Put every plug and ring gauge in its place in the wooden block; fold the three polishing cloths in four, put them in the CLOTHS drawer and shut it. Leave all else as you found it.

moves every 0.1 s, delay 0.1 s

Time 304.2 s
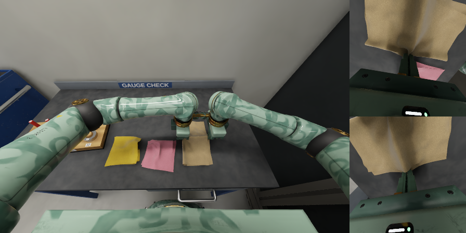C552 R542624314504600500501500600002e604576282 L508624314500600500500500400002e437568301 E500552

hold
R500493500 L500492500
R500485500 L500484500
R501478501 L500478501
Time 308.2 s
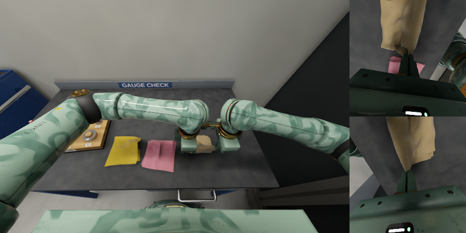C552 R546618297503600500501500600002e612571278 L511618297500600500499500400002e440562303 E500552

R500515483 L499516483
R500515483 L500515483
R500515482 L500515482
R500514482 L499513482
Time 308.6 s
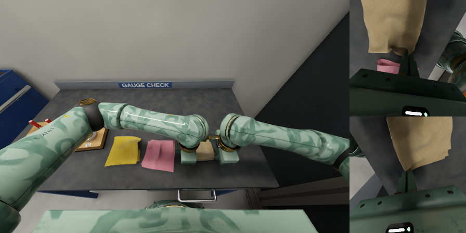C552 R546626288503600500501500600002e614577272 L511626288500600500500500400002e441569301 E500552

R500510486 L499510486
R500506490e501508491 L500507490
R500503495e501505494
R500501498 L499501498
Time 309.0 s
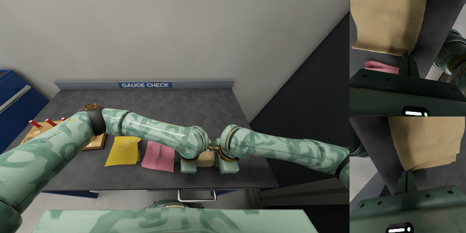C552 R546630284503600500501500600002e614580269 L511629284500600500500500400002e441572300 E500552

hold
hold
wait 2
R501499500500500500520 L500500500500500500520
R501499500500500500524 L500499500500500500524
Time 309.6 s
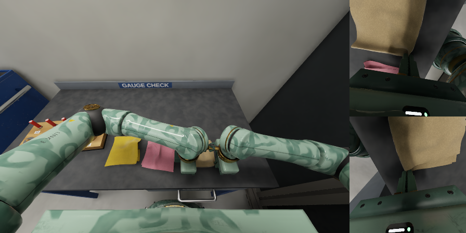C552 R546630284503600500501500600002e614580269 L511629284500600500499500400002e441572300 E500552

R500498499 L500498499
R500497499 L500497499
R500497500 L500497500
hold
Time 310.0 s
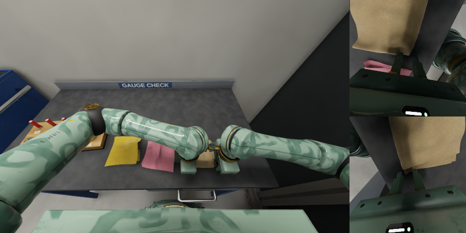C552 R546629284503600500501500600026e614579269 L511629284500600500499500400026e441571300 E500552

hold
hold
R502488499 L498492499
R504477499500501500503 L497483499500500500503
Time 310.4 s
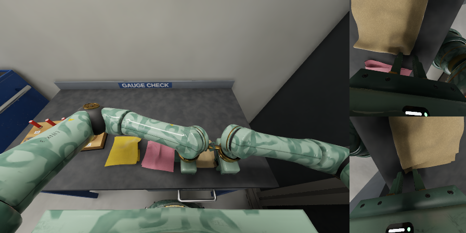C552 R546627284503600500501500600026e615578270 L511627284500600500499500400026e441570300 E500552

R505475499500504501500 L495478499500498500500
R507479500500509502503 L492477499500495500503
R508483501500512503500 L489478501500493500500e490484506
R507487502500512503500 L487480503500491500500e488485505
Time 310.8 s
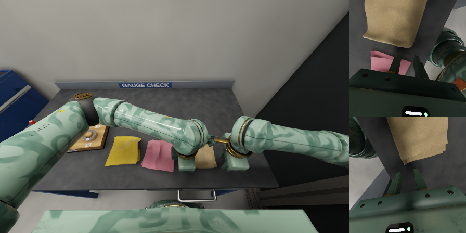C552 R549617284500600500513500599032e619570270 L508617284501600501506501400032e438562303 E500552

R504493502500507502500 L484482504499490501500e485484504
R501497501 L484484504499491501500
R500499500500501500500 L490491502500495500500
R500500499500500500503 L496498501500498500503
